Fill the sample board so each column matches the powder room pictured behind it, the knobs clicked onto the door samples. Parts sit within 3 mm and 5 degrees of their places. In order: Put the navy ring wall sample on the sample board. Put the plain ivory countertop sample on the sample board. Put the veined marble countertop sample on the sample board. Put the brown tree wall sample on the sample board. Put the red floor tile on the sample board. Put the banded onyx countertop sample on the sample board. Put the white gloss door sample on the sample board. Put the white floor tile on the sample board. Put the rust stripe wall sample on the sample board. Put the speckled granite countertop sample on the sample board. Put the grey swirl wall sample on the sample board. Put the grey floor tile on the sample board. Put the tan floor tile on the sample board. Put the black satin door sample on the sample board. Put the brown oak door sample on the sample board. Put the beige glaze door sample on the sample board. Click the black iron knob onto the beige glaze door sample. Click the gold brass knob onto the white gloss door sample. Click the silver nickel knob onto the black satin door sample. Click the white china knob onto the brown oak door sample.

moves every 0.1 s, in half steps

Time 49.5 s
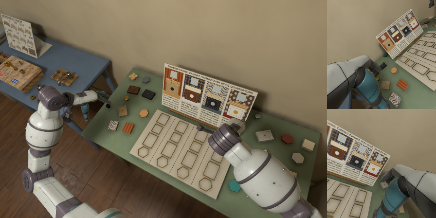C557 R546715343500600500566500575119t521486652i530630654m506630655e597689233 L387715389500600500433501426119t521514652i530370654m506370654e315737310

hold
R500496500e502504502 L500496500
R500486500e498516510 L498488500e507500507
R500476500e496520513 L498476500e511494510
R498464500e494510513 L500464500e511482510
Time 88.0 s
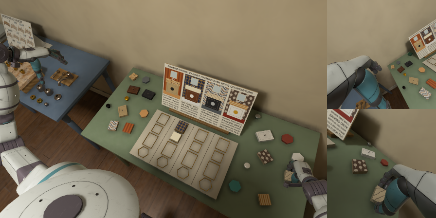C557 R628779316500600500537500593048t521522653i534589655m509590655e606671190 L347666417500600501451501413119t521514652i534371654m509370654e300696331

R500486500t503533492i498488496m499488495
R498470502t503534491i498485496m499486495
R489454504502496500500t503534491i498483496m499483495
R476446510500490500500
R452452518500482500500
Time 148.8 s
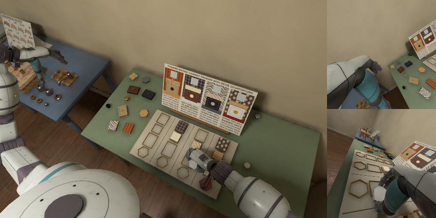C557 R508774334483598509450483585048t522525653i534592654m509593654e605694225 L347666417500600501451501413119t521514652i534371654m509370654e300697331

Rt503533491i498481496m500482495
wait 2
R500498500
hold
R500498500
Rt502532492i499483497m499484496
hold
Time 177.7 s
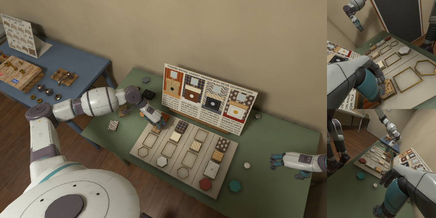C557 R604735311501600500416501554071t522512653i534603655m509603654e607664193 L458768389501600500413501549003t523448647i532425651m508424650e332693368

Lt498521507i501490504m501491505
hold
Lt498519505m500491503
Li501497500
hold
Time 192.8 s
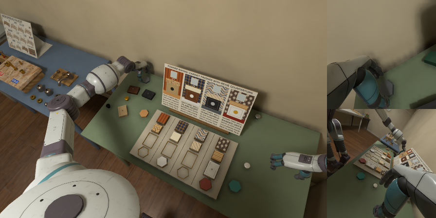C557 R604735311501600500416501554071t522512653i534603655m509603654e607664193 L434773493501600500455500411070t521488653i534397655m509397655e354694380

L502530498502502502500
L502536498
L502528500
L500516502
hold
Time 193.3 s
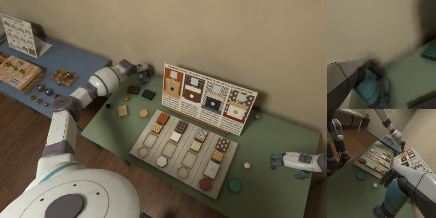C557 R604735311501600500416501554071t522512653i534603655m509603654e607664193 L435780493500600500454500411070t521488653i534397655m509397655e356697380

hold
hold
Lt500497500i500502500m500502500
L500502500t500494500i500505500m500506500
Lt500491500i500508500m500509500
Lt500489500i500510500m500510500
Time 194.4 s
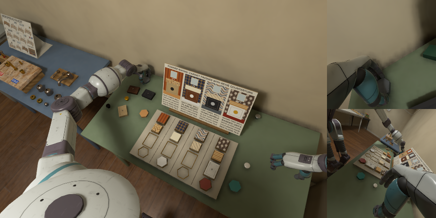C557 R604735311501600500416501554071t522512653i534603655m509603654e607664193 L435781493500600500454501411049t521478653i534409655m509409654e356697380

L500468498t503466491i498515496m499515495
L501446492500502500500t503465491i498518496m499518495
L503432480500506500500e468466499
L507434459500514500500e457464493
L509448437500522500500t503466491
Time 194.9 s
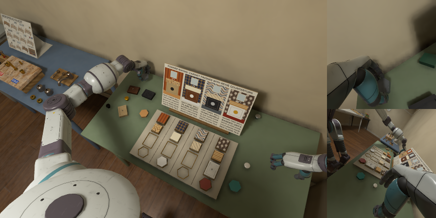C557 R604735311501600500416501554071t522512653i534603655m509603654e607664193 L435767488500600501450501414048t522477653i533409655m509409655e349691379

L512468415498528500500t502468492i499517497m500516495
L515488399498534500500t502469492i499516496
L518496393498538500500t502470493i499515497m499515496
L518500392496538499500t502471493m499514496
L519500390496538499500t502472494i498514497e455484476
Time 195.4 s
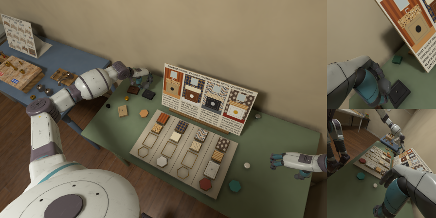C557 R604735311501600500416501554071t522512653i534603655m509603654e607664193 L439762463500600502426501432048t521477653i534409655m509409655e334687371

L519502390496538499500e459484477
L521500390498538500500t502473494e465488478
L522502390498538500500e473492481
L528502391496538499500e480494486
L532502394496538499500
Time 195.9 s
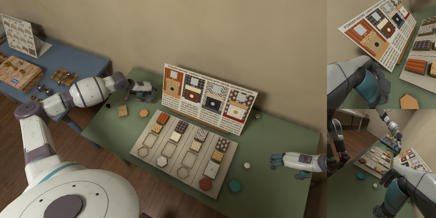C557 R604735311501600500416501554071t522512653i534603655m509603654e607664193 L445762433500600502408501461048t521477653i533409655m509409655e325684366

L538502395496538499500
L542502395496538499500
L545502398498538500500
L545500398498538500500
L546500396498538500500e518510511
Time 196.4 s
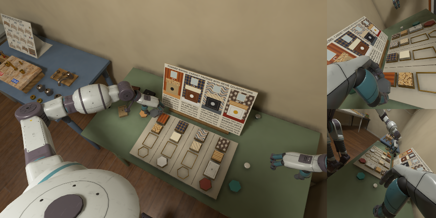C557 R604735311501600500416501554071t522512653i534603655m509603654e607664193 L456762406501600501400501495048t521477653i533409655m509409655e326686366

L545500398498538500500e524510514
L545500400498538500500e528518515
L545502398498538502500e534520518
L546502396498538502500e539522521
L547498398498536500500e543522521
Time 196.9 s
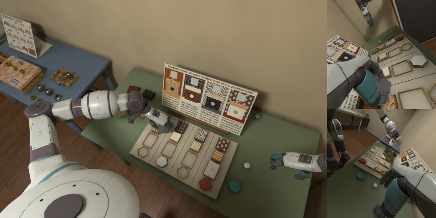C557 R604735311501600500416501554071t522512653i534603655m509603654e607664193 L468762379501600501404501529048t521477653i533409655m509409655e333690370

L545500398498536500500e549526522
L545500400498538500500e555528523
L545500400498538500500e561528522
L545500398498536500500e567530523
L545500398498536500500e573530522
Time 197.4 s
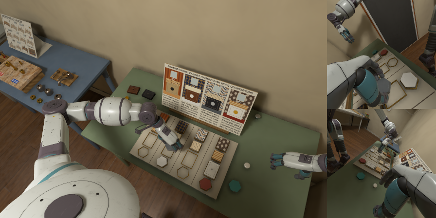C557 R604735311501600500416501554071t522512653i534603655m509603654e607664193 L480762351502600501420501560048t521477653i533409655m509409655e348697376

L544500398498538502500
L545498402500538500500
L543506404500534500500
L536514417498530500500
L529522434498524500500
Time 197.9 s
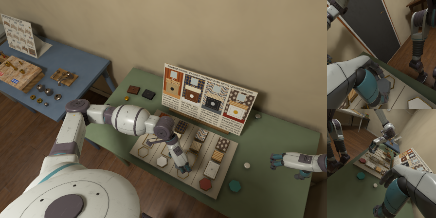C557 R605735311501600500416501554071t522512653i534603655m509603654e607664193 L491764326501600500443501582048t521477653i533409655m509409655e370706381

L517530460498514500500
L507530481500506500500e521512497
L501520494500502500500
L500506500
hold
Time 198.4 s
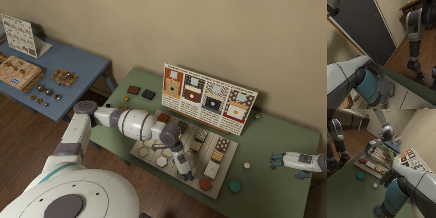C557 R604735311501600500416501554071t522512653i534603655m509603654e607664193 L494769320501600500449501586048t521477653i533409655m509409655e376710380

hold
L498506500500502500500
L498512500
L498516500500502500500t501472494i499514497
L500516500
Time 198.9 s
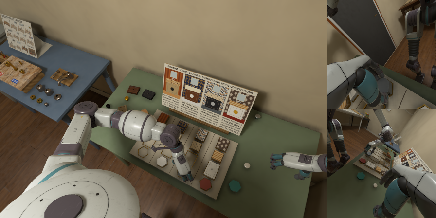C557 R604735311501600500416501554071t522512653i534603655m509603654e607664193 L493772320501600500450501587048t521477653i534409655m509409655e376711380

L500516500
L500512500
L500510500
L500508500
hold
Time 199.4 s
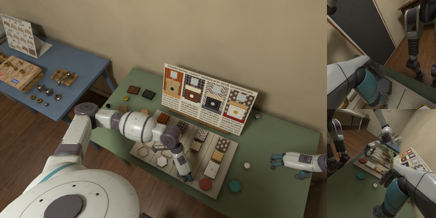C557 R604735311501600500416501554071t522512653i534603655m509603654e607664193 L493775320502600499450501587048t521477653i534409655m509409654e376712379

L500504500
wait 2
Lt501485498i500507499m500507499
Lt500499500i500500501m500501500
L500502500t500501500i500499500m500499500
hold
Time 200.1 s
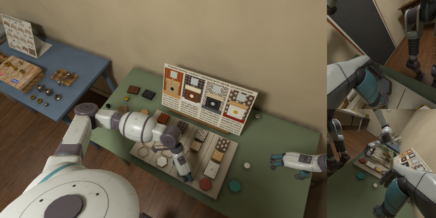C557 R604735311501600500416501554071t522512653i534603655m509603654e607664193 L493775320502600499450501587052t521480654i534408655m509408655e376712379

Li500499500m500499500
Lt500500499i500499500m500499500
Lt500504500i500495500m500495500
L500496500t500507500i500492500m500491500
L500484500t500508500i500491500m500491500
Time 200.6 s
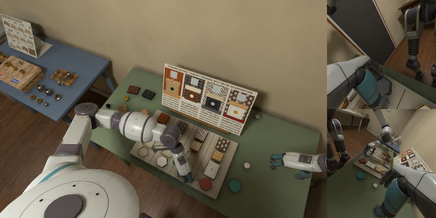C557 R604735311501600500416501554071t522512653i534603655m509603654e607664193 L493774320501600500450501587064t521485653i534401655m509401655e376712379

L500472500t501504500
L497466504
L494470511500498500500
L483478530500496502500
L472486548500494502500
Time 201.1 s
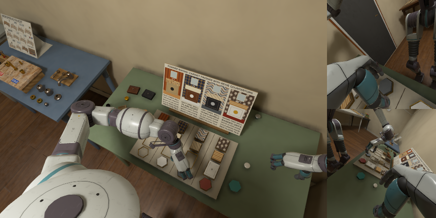C557 R605735311501600500416501554071t522512653i534603655m509603654e607664193 L491767324501600500449501586070t521488653i534397655m509397655e373708380

L460492566498490500500e440470498
L453498577498488500500
L449500587500486502500
L449500589502486502500
L448500591500486500500
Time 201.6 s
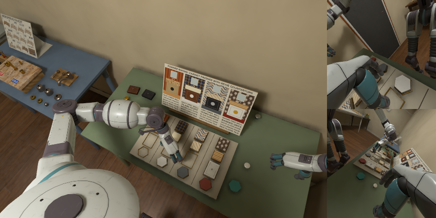C557 R604735311501600500416501554071t522512653i534603655m509603654e607664192 L478766346501600499439501579070t521488653i534397655m509397655e355701378

L449500589500488500500e440468486
L449500589500488502500
L449500589502486502500
L446502590502486500500
L446500590502486500500
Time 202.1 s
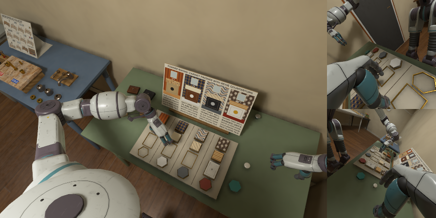C557 R604735311501600500416501554071t522512653i534603655m509603654e607664192 L464767370501600499430501571070t521488653i534397655m509397655e340694373

L447500588500486500500e464476486
L449500589500486500500e469476489
L449502589500486502500
L447502588502486502500
L448500591502486500500
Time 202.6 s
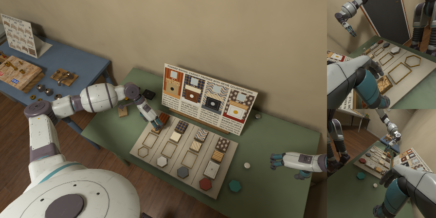C557 R605735311501600500416501554071t522512653i534603655m509603654e607664192 L450767394501600499421501561070t521488653i534397655m509397655e332689370

L448500591502486500500
L447504588500488500500e492488497
L449506587500488500500
L457514578502488502500
L464524559502490502500
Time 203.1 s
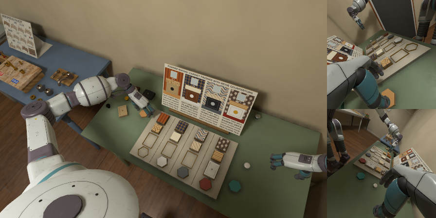C557 R604735311501600500416501554071t522512653i534603655m509603654e607664193 L437769416501600499415501552070t521488653i534397655m509397655e330687368

L478528537
L489528518502498500500
L497520506
hold
hold
